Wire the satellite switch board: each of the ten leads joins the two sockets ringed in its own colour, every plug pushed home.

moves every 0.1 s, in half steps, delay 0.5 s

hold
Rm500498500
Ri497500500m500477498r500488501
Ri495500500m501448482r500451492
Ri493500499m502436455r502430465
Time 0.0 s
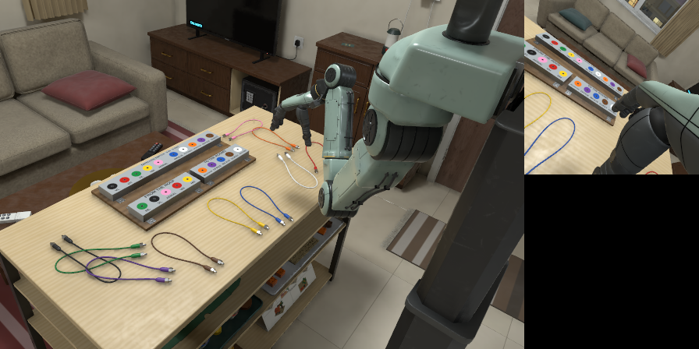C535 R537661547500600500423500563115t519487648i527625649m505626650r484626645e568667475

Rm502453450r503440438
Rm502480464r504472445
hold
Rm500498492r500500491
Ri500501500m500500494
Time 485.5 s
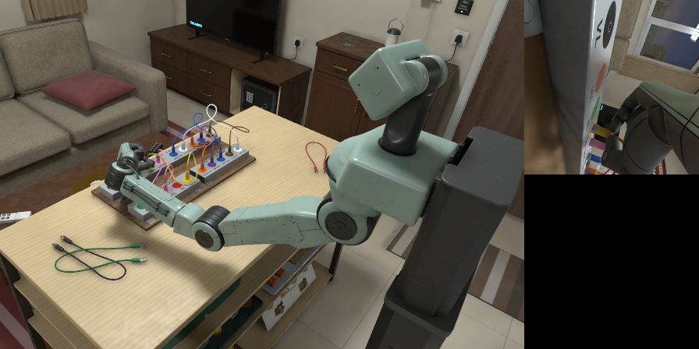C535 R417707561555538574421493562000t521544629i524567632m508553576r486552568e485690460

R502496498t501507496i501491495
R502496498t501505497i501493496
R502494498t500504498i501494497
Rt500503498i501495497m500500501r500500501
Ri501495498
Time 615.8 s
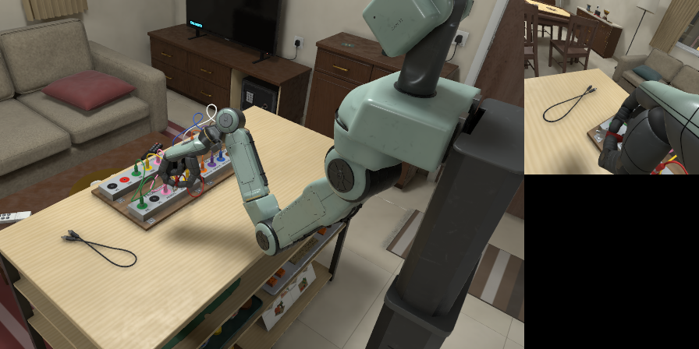C535 R451684498488597477402492515000t524541628i525566631m508554575r486551568e527691462

R428442536524510497500t501511495i500489494
R425452544526510495500t501512494
R425464552526510493500
R426476562526512493500
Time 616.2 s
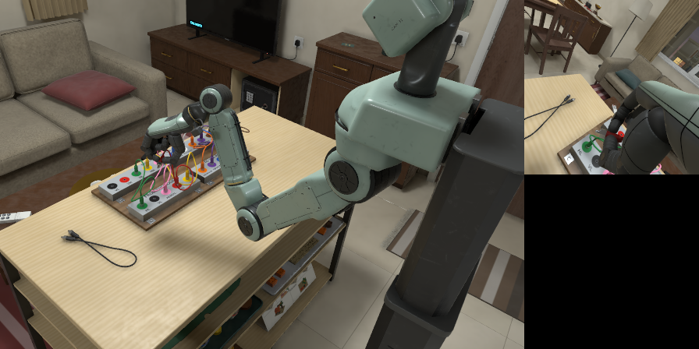C535 R440665502487599498403487520000t524542629i526566631m508554575r486551568e513682467

R430492570528514494500
R434508574529512492500
R440526575531512492500
R446542571531514490500
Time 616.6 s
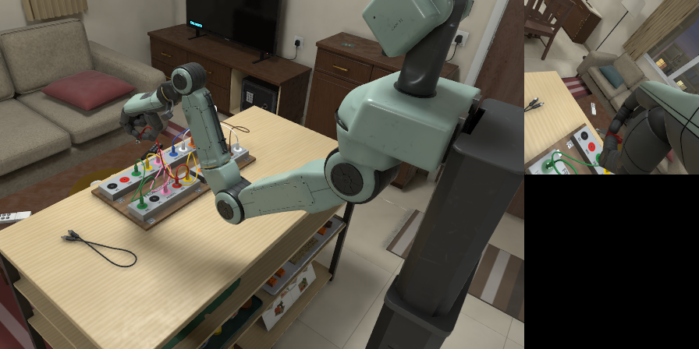C535 R424652510490598517404486525000t523542629i525565631m508554575r486551568e498670468

R455558556531512488500
R462566538533512488500
R471574518533512488500
R480578505531510488500
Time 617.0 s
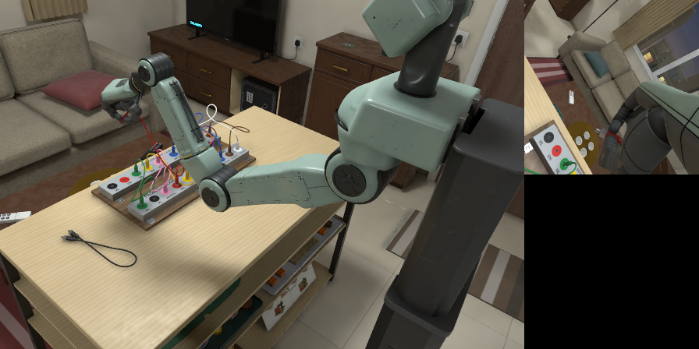C535 R409649526499593536406487531000t523542629i525566631m508554575r486551568e488660468

R486580493527510485500
R493580486525508487500
R497582482525506487500
R499580480525506487500
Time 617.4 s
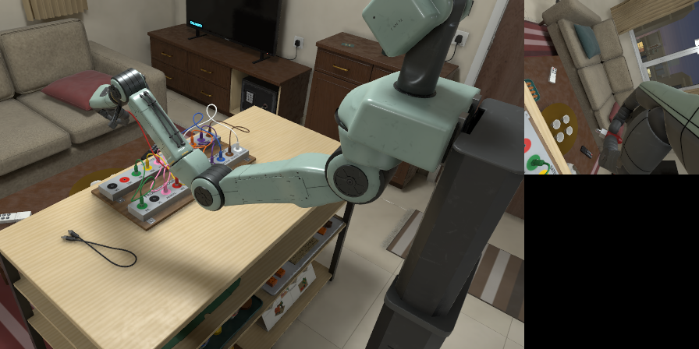C535 R399659539512583555408489538000t523542629i525566631m508554575r486551568e484658463

R499576478525506489500t501510495i502490494
R499576478523504489500t501511494i502489493
R499566482519500491500t501510495i502490494
R501550486514500493500t501511494i502489493
